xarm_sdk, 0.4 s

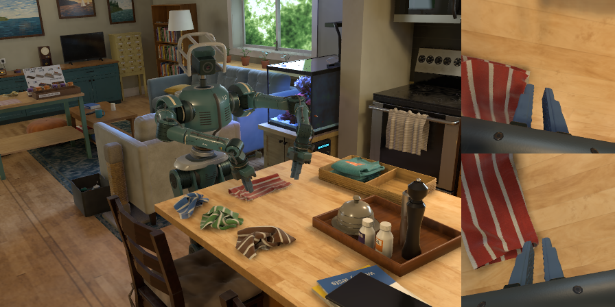R 562 -134 62, -2 32 -95, 100 -3 -3, 14. L 571 114 53, -3 -24 -97, 100 -5 -2, 14. Base. Camera 1977 -1176 843, -78 53 -33, 57 82 -5
right.set_servo_cartesian([562.5, -134.4, 61.8, -177.9, -18.4, 87.7])
right.set_gripper_position(106)
left.set_servo_cartesian([571.2, 114.3, 52.8, -178.7, 13.9, 87.7])
left.set_gripper_position(110)
base.move(0.0, 0.0, 0.0)

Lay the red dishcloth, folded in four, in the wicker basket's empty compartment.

right.set_servo_cartesian([561.2, -131.4, 61.8, -178.2, -18.1, 88.4])
left.set_servo_cartesian([571.2, 115.1, 53.4, -178.6, 13.9, 87.0])
base.move(0.2, -0.1, 0.0)
